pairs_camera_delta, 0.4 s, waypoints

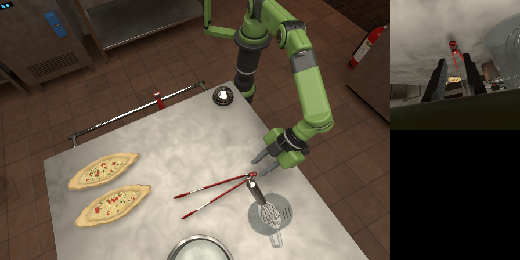R 195 123 692, -48 64 61, 38 77 -51, 33. Camera 1628, -6 -49 -87

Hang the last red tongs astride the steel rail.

position x=-27 y=+35 z=+34 rotation rx=+0.1 ry=-0.1 rz=-0.1
